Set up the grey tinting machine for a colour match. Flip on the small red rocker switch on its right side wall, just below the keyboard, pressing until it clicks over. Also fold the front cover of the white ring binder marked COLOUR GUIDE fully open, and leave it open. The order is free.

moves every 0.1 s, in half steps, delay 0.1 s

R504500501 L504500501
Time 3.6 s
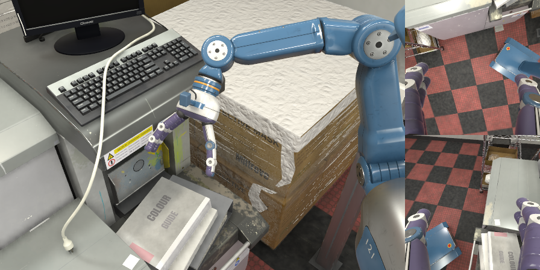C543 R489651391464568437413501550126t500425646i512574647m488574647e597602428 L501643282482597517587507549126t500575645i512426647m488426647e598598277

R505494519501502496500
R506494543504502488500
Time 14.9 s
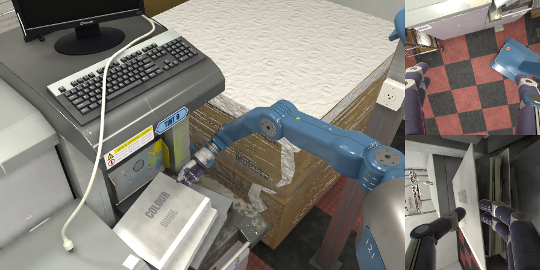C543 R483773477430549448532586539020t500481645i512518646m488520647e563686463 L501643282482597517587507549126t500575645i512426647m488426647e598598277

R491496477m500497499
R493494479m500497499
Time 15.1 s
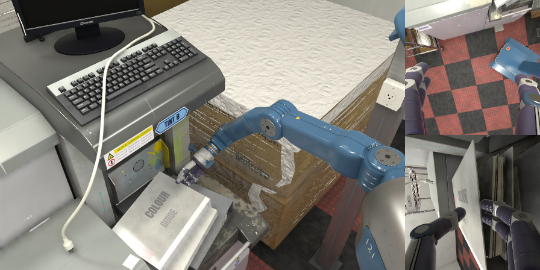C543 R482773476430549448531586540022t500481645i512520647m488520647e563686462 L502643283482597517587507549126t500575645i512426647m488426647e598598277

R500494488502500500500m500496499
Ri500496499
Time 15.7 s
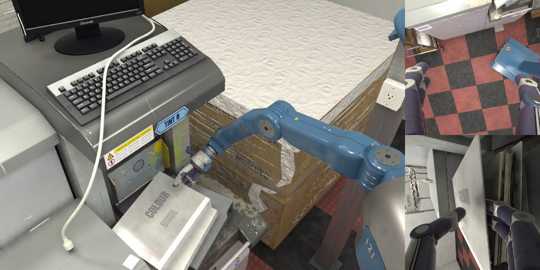C543 R480773474430549448531586540021t500481645i512520647m488519647e561686461 L501643283482597517587507549126t500575645i512426647m488426647e598598277

Ri500498499m500498499
Rt500504500i500499499m500499499
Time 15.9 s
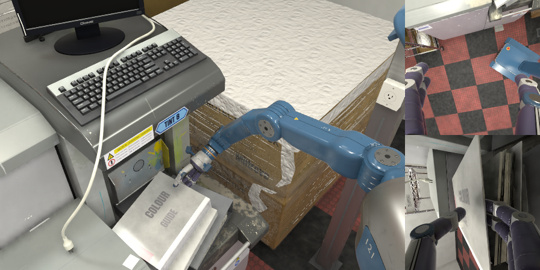C543 R480773474430549448531586540020t500482645i512520647m488519647e561686461 L501643282482597517587507549126t500575645i512426647m488426647e598598277

Rt500504500
Rt500504501m500499500
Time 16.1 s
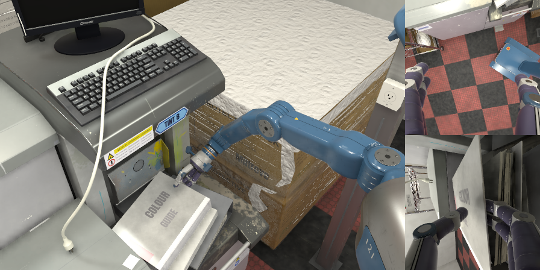C543 R480773473430549448531586540018t500485645i512521647m488520647e561686461 L501643282482597517587507549126t500575645i512426647m488426647e598598277

Rt500504500i500499500m500499500
Rt500505500m500499500 L506498499
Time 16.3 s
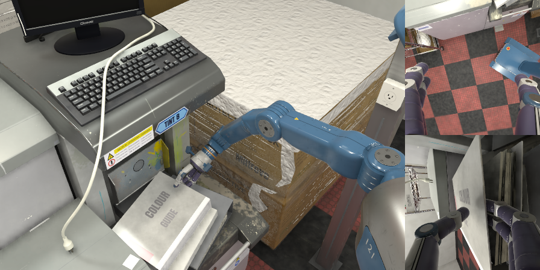C543 R480773473430549448531586540016t500487645i512521647m488520647e561686461 L501643282482597517587507549126t500575645i512426647m488426647e598598277

Rt500506500
Rt500505500
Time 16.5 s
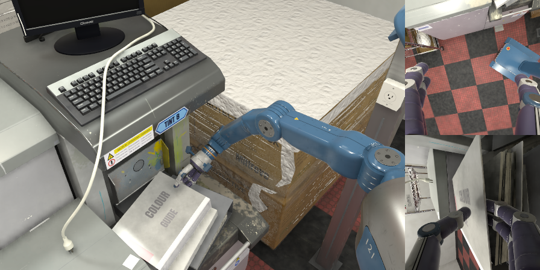C543 R480773473430549448531586540014t500490646i512522647m488521647e561686461 L501643282482597517587507549126t500575645i512426647m488426647e598598277

Rt500502499i500496499m500496499
Rt500506496i500491497m500491497
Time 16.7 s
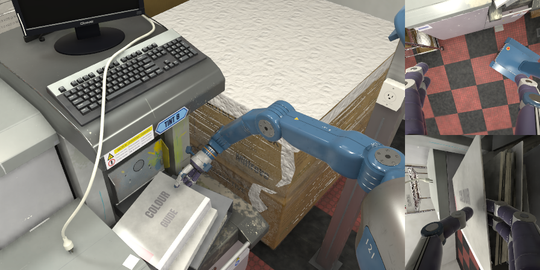C543 R480773473430549448531586540011t500493646i512522647m488521647e561686461 L501643282482597517587507549126t500575645i512426647m488426647e598598277

Rt500512492i500486495m500486495
Rt500513491i500484494m500485494
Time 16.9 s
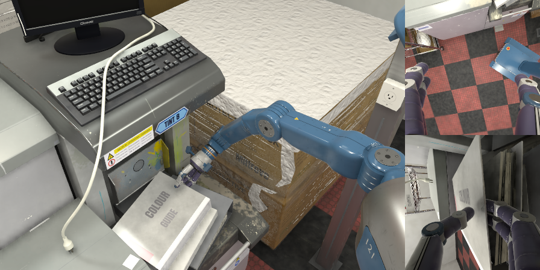C543 R480773473430549448531586540009t500494645i512521647m488520647e561686461 L501643282482597517587507549126t500575645i512426647m488426647e598598277

Rt500510494i500486495m500486495
Rt500508496
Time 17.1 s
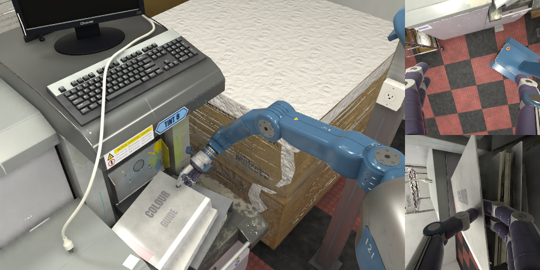C543 R480774473430549448531586540000t500501640i512516645m488516645e561686461 L501643282482597517587507549126t500575645i512426647m488426647e598598277

Ri500488496
hold
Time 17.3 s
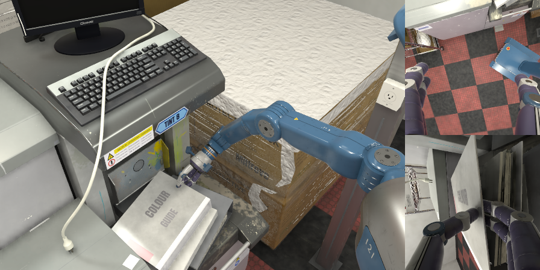C543 R480774473430549448531586540000t500501640i512516645m488515645e561686461 L501643282482597517587507549126t500575645i512426647m488426647e598598277

hold
hold
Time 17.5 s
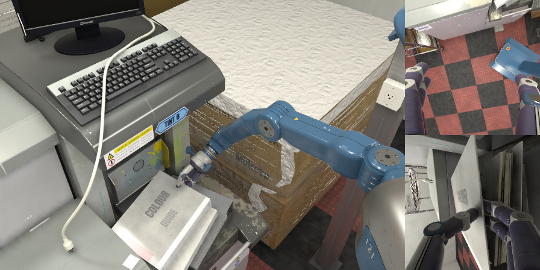C543 R480773473430549448531586540000t500501641i512516645m488515645e561686461 L501643282482597517587507549126t500575645i512426647m488426647e598598277

hold
hold
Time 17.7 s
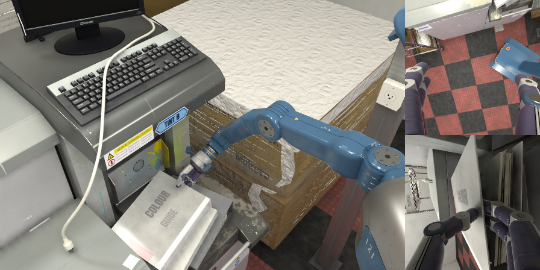C543 R480773473430549448531586540000t500501641i512516645m488515645e561686461 L501643282482597517587507549126t500575645i512426647m488426647e598598277

hold
R508494499
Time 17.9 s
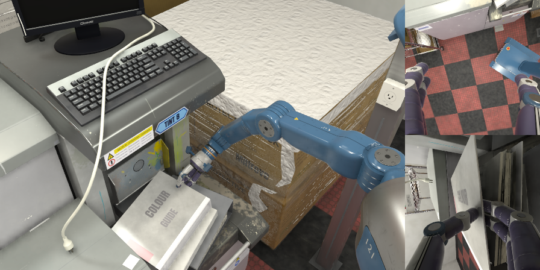C543 R480773473430549448531586540000t500501641i512516645m488515646e561686461 L501643282482597517587507549126t500575645i512426647m488426647e598598277

R508494499500500502500
R508496499
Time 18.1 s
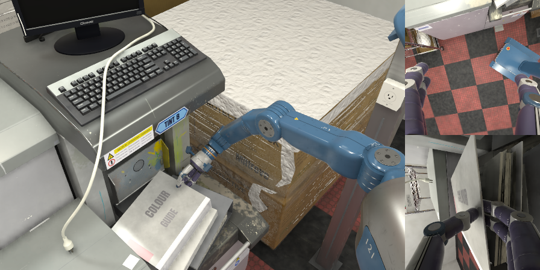C543 R480773474430549448531586540000t500501641i512516645m488515645e561686461 L501643282482597517587507549126t500575645i512426647m488426647e598598277

hold
R508496499502500500500
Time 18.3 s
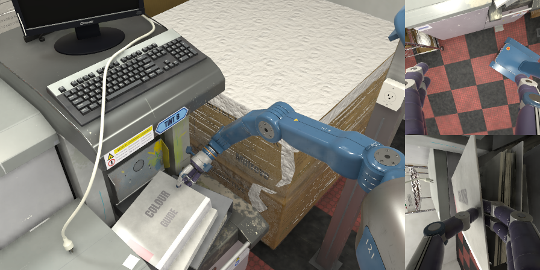C543 R480774474430548447530587540000t500501641i512516645m488515645e561687461 L501643282482597517587507549126t500575645i512426647m488426647e598598277

R508496499
hold
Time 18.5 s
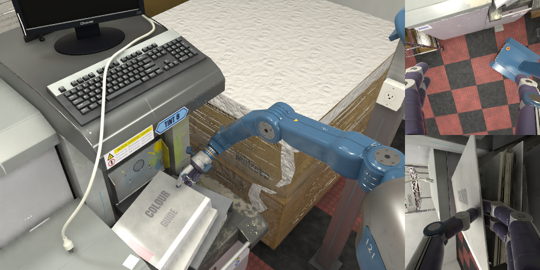C543 R480774474430548447529587540000t500501641i512515645m488515645e561687461 L502643282482597517587507549126t500575645i512426647m488426647e598598277

hold
R508494499
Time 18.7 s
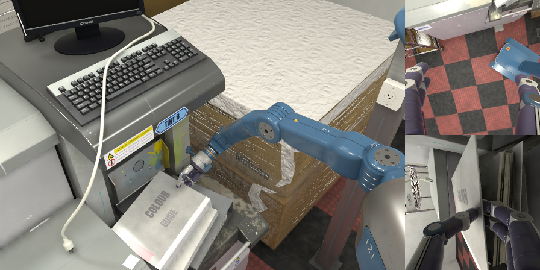C543 R480774474430548447529587540000t500501641i512515645m488515645e561687461 L501643282482597517587507549126t500575645i512426647m488426647e598598277

hold
hold
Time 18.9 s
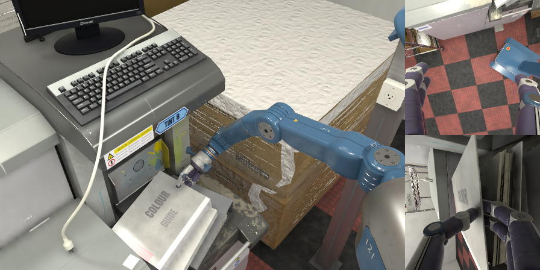C543 R480774474430548447529587540000t500501641i512515645m488515645e561687461 L501643282482597517587507549126t500575645i512426647m488426647e598598277

hold
R508492501
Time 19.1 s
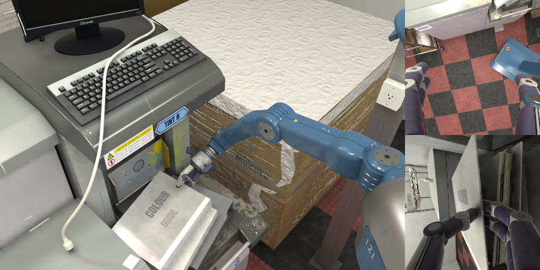C543 R480774474430548447529587540000t500501641i512515645m488515645e561687461 L501643282482597517587507549126t500575645i512426647m488426647e598598277

hold
hold
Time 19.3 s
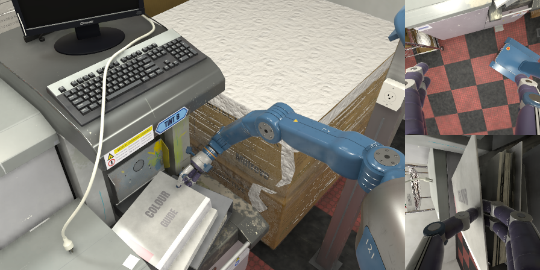C543 R480774474430548447529587540000t500501641i512515645m488515645e561687461 L501643282482597517587507549126t500575645i512426647m488426647e598598277

hold
R509492505
